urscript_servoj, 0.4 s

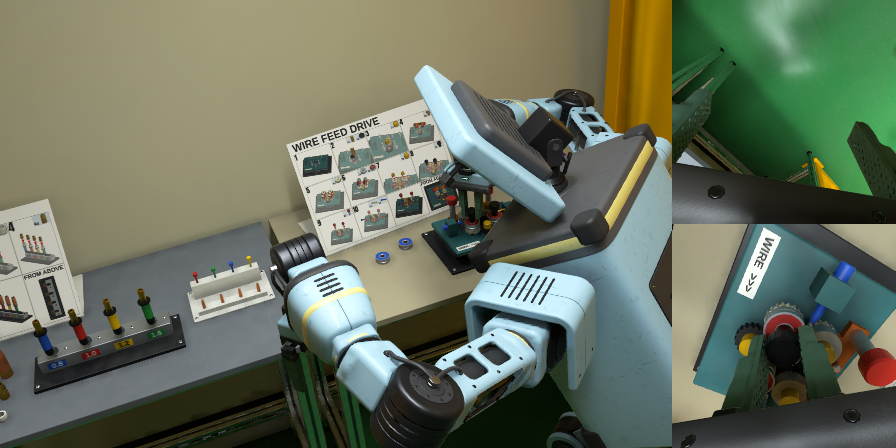R joints 118 61 -77 127 -84 99 -24, 407 -265 112, -1 0 -100, 100 1 -1, 24. L joints 28 109 25 116 117 -100 33, 373 421 248, 0 0 -100, 0 100 0, 110. Torso joints 357. Base. Camera -249 1123 1118, 51 -67 -54, -84 -53 -14
servoj([2.0591, 1.0710, -1.3417, 2.2182, -1.4646, 1.7329, -0.4259]) # right
rq_move(198) # right
servoj([0.4801, 1.9109, 0.4391, 2.0175, 2.0475, -1.7444, 0.5752]) # left
rq_move(0) # left
set_torso([0.357])
set_base([0.000, 0.000, 0.0000])

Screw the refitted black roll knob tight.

servoj([2.0750, 1.0756, -1.3697, 2.2144, -1.4597, 1.7199, 0.4646]) # right
rq_move(255) # right
servoj([0.4768, 1.9108, 0.4378, 2.0193, 2.0459, -1.7414, 0.5760]) # left
set_torso([0.359])
set_base([0.000, 0.000, -0.0001])
